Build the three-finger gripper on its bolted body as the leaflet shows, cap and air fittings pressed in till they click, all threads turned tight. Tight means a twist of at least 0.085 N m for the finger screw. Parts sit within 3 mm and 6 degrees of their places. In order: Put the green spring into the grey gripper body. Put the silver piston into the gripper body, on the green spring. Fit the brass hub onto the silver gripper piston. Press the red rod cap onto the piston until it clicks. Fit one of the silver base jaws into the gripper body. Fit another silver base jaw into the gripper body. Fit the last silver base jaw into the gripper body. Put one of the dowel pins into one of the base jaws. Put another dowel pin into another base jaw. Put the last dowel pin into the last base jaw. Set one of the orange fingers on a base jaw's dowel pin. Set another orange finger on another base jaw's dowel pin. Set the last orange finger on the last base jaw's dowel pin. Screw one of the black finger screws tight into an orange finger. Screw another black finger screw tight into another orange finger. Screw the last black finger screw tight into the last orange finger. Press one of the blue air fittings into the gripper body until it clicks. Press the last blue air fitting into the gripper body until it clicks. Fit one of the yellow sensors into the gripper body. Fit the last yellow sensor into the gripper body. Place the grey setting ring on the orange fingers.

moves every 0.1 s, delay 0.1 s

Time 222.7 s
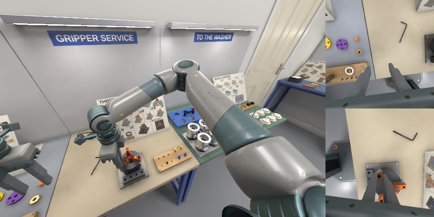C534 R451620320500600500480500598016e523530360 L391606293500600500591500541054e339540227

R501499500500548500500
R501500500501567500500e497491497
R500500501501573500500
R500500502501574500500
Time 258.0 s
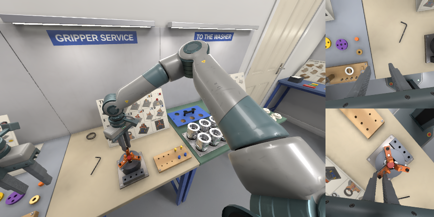C534 R453620341500600500462500407017e528515357 L391606293500600500591500541054e339540227

R501499500500428500500e505518508
R501499500500428500500
R502499500500428500500
R501500499500429500500e503515505
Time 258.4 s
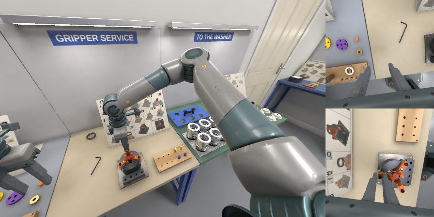C534 R453620341500600500544500410017e530521359 L391606293500600500591500541054e339540227

R502500499500429500500
R501499499500429500500
R501499500500429500500e501514504
R501499500500428500500
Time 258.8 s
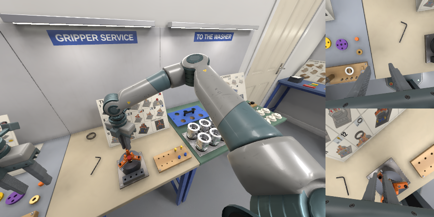C534 R453620341500600500596500472017e532525361 L391606293500600500591500541054e339540227

R502500500500428500500
R502499499500428500500e501512503
R501499500500429500500
R501499499500429500500
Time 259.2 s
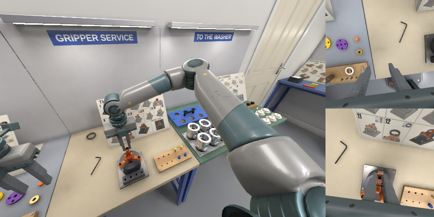C534 R453620341500600500585500553017e533530362 L391606293500600500591500541054e339540227

R501500500500429500500e499511502
R501499500501432500500
R502499500501452500500
R502499499501474500500
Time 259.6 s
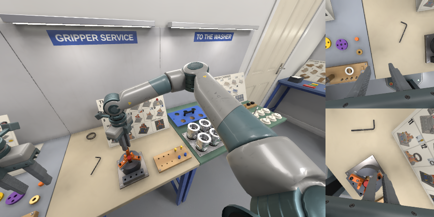C534 R453620341500600500520500598017e533533363 L391606293500600500591500541054e339540227

hold
hold
hold
R501499499500523500484
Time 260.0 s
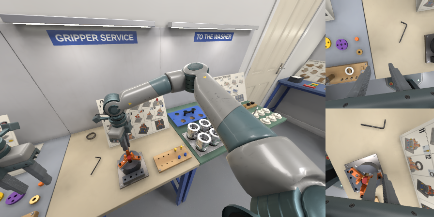C534 R453620341500600500506500600017e534534363 L391606293500600500591500541054e339540227

R501499499500547500500e498496499
R501499500500565500500
R501499500500570501500e498492498
R501499499500571501500
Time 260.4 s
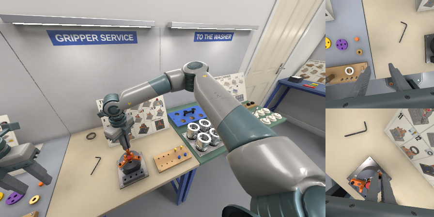C534 R453620341500600501554499584009e533532363 L391606293500600500591500541054e339540227

R501499499500571501500e497489497
R501499499500571501500
R501499499499571501500
R501499499500571501500e498490497
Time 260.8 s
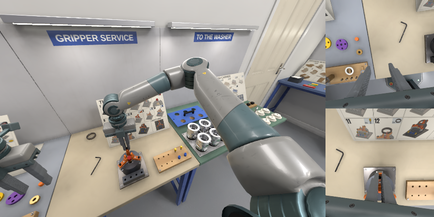C534 R453620341500600501599499516009e532529362 L391606293500600500591500541054e339540227

R501499500500571501500
R500499499500571501500e495487495
R500499500500571501500
R500499500500571501500
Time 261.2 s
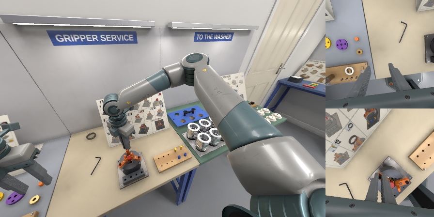C534 R453620341500600500578500438009e531525361 L391606293500600500591500541054e339540227

R500499500500571501500e496487495
R501499500500571501500
R501499500501571501500
R501499499500571500500e493485493
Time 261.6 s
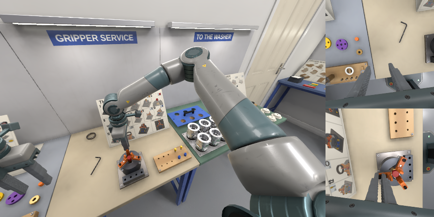C534 R453620341500600500507500400009e530520359 L391606293500600500591500541054e339540227

R501499499500571500500
R501499499500571500500
R501499499501571500500
R501499499500571500500e490482489
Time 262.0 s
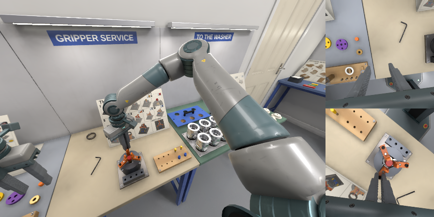C534 R453620341500600500431500428009e528515356 L391606293500600500591500541054e339540227

R501499499500571500500
R501499499500572500500
R501499499500571500500
R501499499500571500500
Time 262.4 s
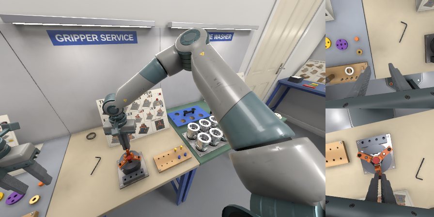C534 R453620341500600500400500503009e525508352 L391606293500600500591500541054e339540227

R501499499500571500500
R501499499501571500500
R501499500501567500500
R501499500500548500500
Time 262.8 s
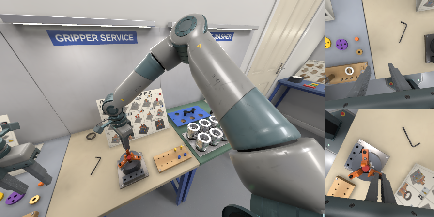C534 R453620341500600500435500576009e521500347 L391606293500600500591500541054e339540227

R501499500500526500500
hold
hold
hold
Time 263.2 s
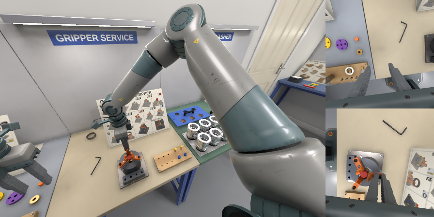C534 R453620341500600500462500593009e518497343 L391606293500600500591500541054e339540227

hold
hold
R502499499
hold
hold
R502499500
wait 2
R502499500500477500510
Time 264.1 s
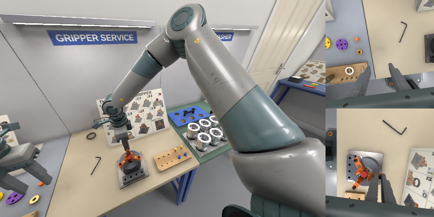C534 R453620341500600500462500593009e518496343 L391606293500600500591500541054e339540227

R502499499500453500508
R502499500500435500500
R501499499500430500500e513524519
R501499500500429500500
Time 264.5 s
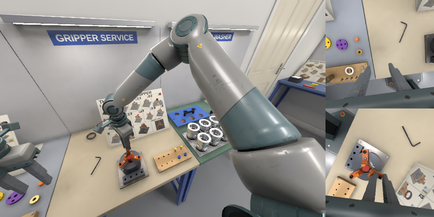C534 R454620341500600500422500562017e521500347 L391606293500600500591500541054e339540227

R500499499500428500500
R501500499500428500500
R501499499500429500500e509522513
R502499500500429500500
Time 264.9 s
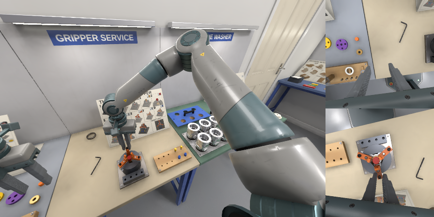C534 R453620341500600500401500483017e525508353 L391606293500600500591500541054e339540227

R501499500500429500500
R501499500500429500500e507519510
R501500499500429500500
R501499499500429500500
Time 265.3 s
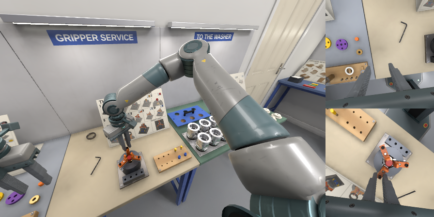C534 R453620341500600500446501416017e528515356 L391606293500600500591500541054e339540227

R501499499499428500500e506518508
R502499500500428500500
R502499500500428500500
R501499499500429500500e503516506
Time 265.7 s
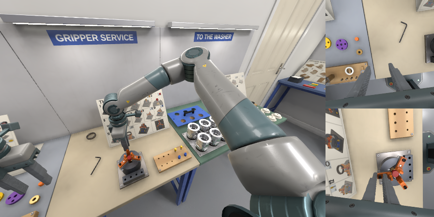C534 R453620341500600500527500404017e530520359 L391606293500600500591500541054e339540227

R501500499500429500500
R501499499500429500500
R501500499500429500500e502514504
R501499500500429500500
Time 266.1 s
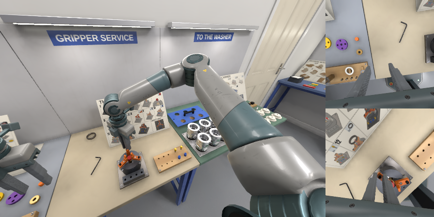C534 R453620341500600500589500455017e532526361 L391606293500600500591500541054e339540227

R501499500500428499500
R501499500500428499500e500511503
R501499500500428500500
R501499499500429500500
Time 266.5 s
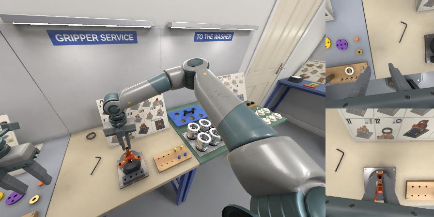C534 R453620341500600500593500537017e533529362 L391606293500600500591500541054e339540227

R502500499500429500500
R502499499500429500500e500510502
R502499500500432500500
R501499500500452500500
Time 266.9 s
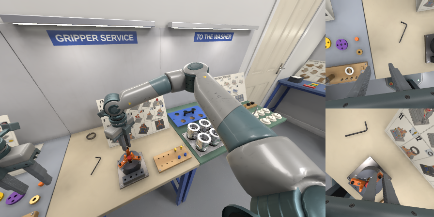C534 R453620341500600500535500594017e534533363 L391606293500600500591500541054e339540227

R501499499500474500500
hold
R501499499
hold
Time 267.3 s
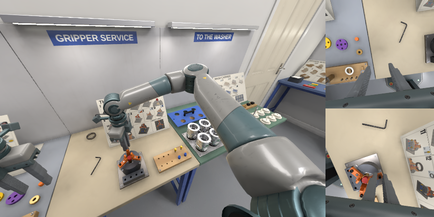C534 R453620341500600500503500600017e534535363 L391606293500600500591500541054e339540227

hold
R501499500501523500484
R501499500501547500500e497493498
R501499499500565500500
R501499499500570501500
